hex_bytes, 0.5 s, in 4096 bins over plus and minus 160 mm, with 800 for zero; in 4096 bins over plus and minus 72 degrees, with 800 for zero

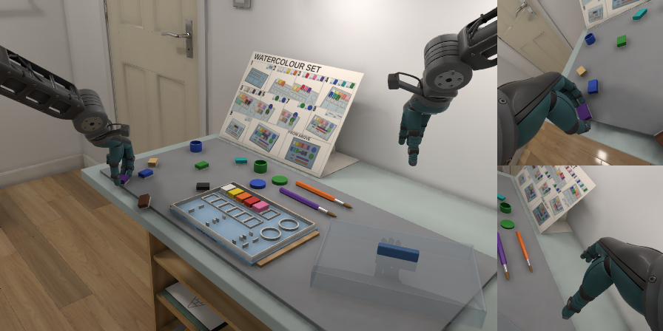R 338 328 840, 0 100 -1, 19 1 98, 96, tips 15 -12 123, 21 106 124, 4 106 125, -13 107 122. L -305 478 996, -1 100 -1, -14 -1 -99, 37, tips 15 -21 125, 24 -73 126, 6 -73 125, -10 -40 66. Base. Camera 507, 1 41 91, 100 -3 0

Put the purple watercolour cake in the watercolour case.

800800800800800800000800800800800800800800800800800800800801800811800800800A5C8017DA800800826800800820800800800800800800800
